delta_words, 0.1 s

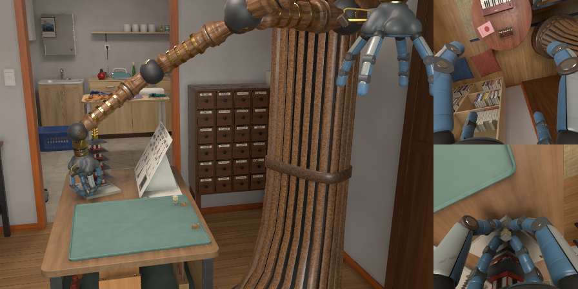R -567 682 1802, 4 98 19, -60 -14 79, 30, tips 0 -25 179, 25 0 179, 0 25 179, -25 0 179. L 392 114 1006, 0 100 0, -72 0 70, 195, tips 0 110 179, 110 0 179, 0 -110 179, -110 0 179. Base. Camera 721, 0 25 97, 100 -1 0

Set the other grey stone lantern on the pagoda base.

R right 0 open 3t500499500i502500500m500502500r498500500 L right 0 tipaway 0 B500500500
